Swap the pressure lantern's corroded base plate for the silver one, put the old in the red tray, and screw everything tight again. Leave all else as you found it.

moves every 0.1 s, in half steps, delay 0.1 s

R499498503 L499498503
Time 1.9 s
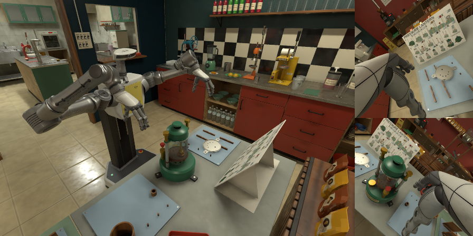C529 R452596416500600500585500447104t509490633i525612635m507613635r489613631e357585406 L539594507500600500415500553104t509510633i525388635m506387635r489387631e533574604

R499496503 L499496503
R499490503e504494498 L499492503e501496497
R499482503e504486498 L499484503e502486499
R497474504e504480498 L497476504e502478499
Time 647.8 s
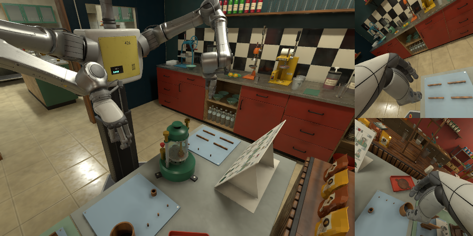C529 R452587368500600500564500424033t515526634i526575636m507575635r489543571e360495359 L548586475500600501470501404033t514474634i525425636m507425635r489456572e545483515

hold
hold
hold
hold
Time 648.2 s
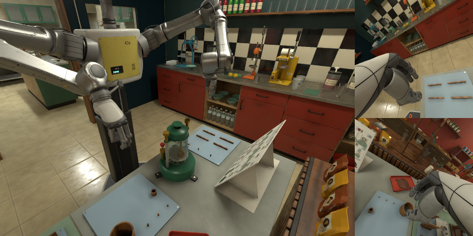C529 R452587368500600500564500424033t515526634i526575636m507575635r489543571e360495359 L548586475500600501470501404033t514474634i525425636m507425635r489456572e545483515

done
